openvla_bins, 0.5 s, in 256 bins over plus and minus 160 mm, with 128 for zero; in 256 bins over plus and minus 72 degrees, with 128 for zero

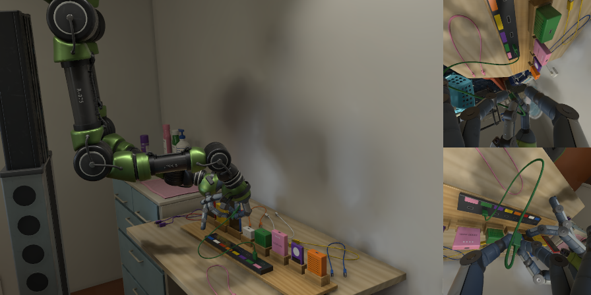R 38 212 1513, -5 72 69, -90 -34 28, 51, tips 0 -12 143, 12 104 128, -12 9 141. L 30 208 1556, 58 73 -37, 81 -53 23, 67, tips 0 21 145, 12 -103 128, -12 -22 146. Base. Camera 748, -5 -97 -23

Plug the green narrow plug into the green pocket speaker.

160 146 126 105 145 118 73 128 128 128 128 128 128 128 128 128 181 129 159 142 135 133 135 128 128 128 128 128 128 128 128 128 128 128 128
